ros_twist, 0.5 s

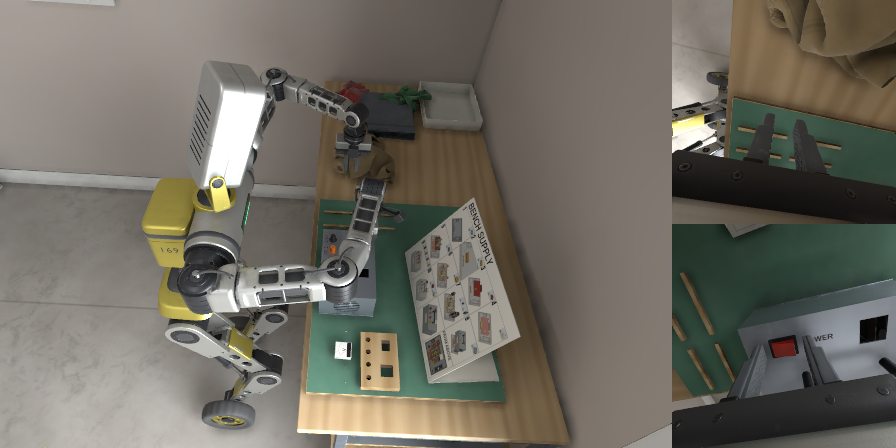R 430 79 949, 0 0 -100, 1 -100 0, 45. L 387 375 964, 0 0 -100, 100 0 0, 23. Base. Camera 310 -743 1988, 2 64 -76, 100 3 5

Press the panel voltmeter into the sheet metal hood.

right_twist: {linear: {x: -0.023, y: -0.133, z: 0.109}, angular: {x: 0.00, y: 0.01, z: -0.03}}
right_gripper: {position: 0.051}
left_twist: {linear: {x: 0.000, y: 0.000, z: 0.000}, angular: {x: 0.00, y: 0.00, z: 0.00}}
left_gripper: {position: 0.023}
cmd_vel: {linear: {x: 0.000, y: 0.000}, angular: {z: 0.000}}
